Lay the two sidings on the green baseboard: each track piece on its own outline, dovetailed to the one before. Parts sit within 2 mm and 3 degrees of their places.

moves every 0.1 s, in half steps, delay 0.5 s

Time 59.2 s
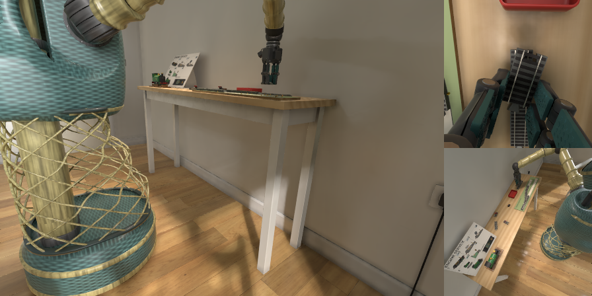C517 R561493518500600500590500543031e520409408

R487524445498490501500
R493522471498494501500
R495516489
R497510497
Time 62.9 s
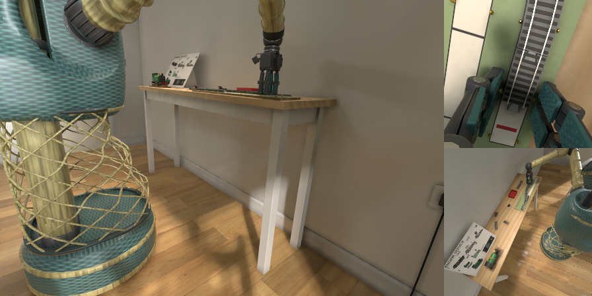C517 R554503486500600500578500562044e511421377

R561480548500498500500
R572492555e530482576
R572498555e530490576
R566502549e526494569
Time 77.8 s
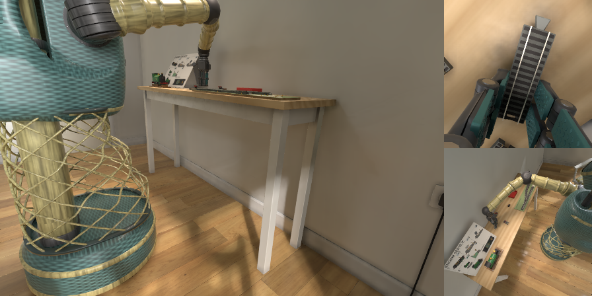C517 R471498650500600500537500593031e485417533

R542498388498570501500e538450406
R544500388498570501500e531450406
R544500388498568501500e525452406
R544500386498568501500e519454406
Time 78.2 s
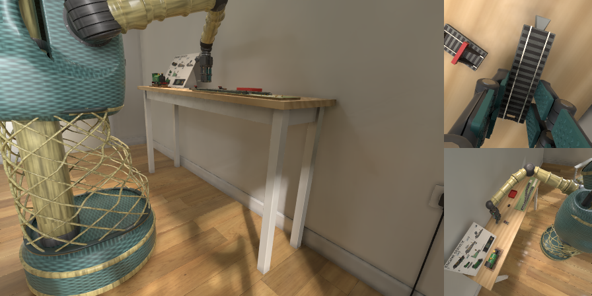C517 R477493634501600501566499575031e495406518

R544498386498570501500e514456405
R544498388498570501500e508458405
R544500388498570501500e504460406
R542500388498570501500e500462408
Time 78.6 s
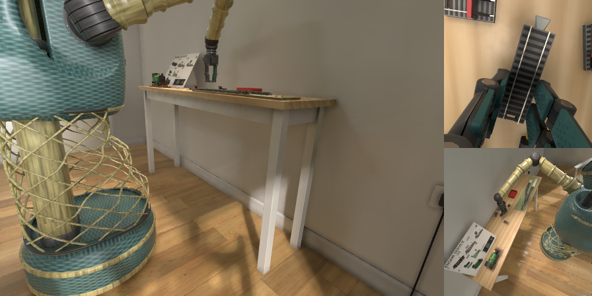C517 R487493609500600501595500531031e503395497

R542498388498568501500e497464409
R544498388498568501500e492466408
R544498388498568501500e488468409
R542500388498568501500e485470411
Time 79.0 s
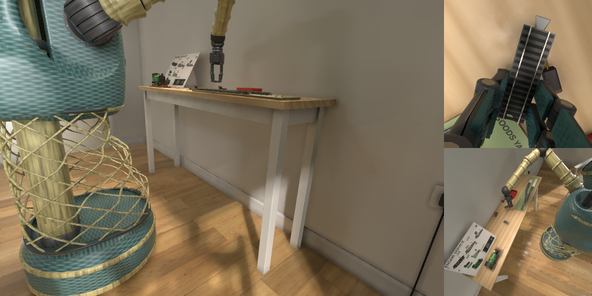C517 R498493581500600501596500473031e507383470

R542500388498568501500e481472412
R544498388497570499500e479474412
R544498388497570499500e476476415
R543498390497568499500e473478420
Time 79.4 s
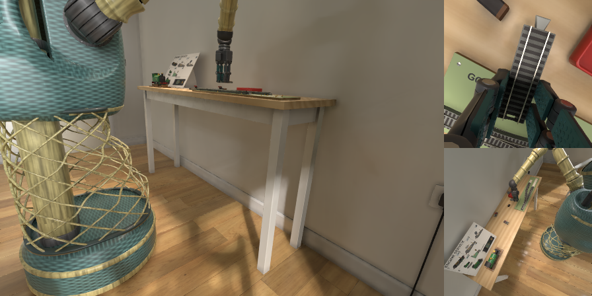C517 R506493560500600501574501433031e507377454

R542498388498568501500e469480422
R544498388498568501500e466480425
R544500388497568499500e465482429
R545500389497568499500e463482436
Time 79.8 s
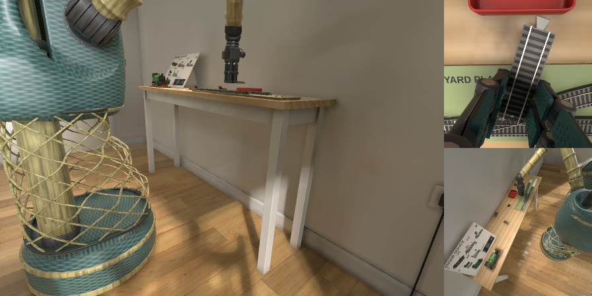C517 R516493535500600501530502405031e503371433

R540502395497566499500e466484446
R537506403497560499500e470486457
R530516423497546499500e480492475
R522522445497534499500e491496490
